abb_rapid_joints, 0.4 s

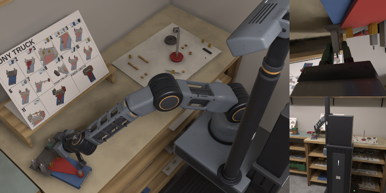R joints -58 57 72 -81 33 -73, 506 524 71, 78 23 -59, -28 96 0, 26. Torso joints 505. Base. Camera -237 817 1186, 44 -48 -76, -73 -68 0
MoveAbsJ [-58.0,56.5,71.9,-81.0,33.1,-73.2], vmax, fine, tool0;
g_MoveTo 26.4;
Set_torso [505.1];
Set_base [0.0,0.0,0.0];

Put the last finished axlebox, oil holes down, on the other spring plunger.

MoveAbsJ [-55.5,47.0,80.6,-79.3,31.4,-74.9], vmax, fine, tool0;
g_MoveTo 36.4;
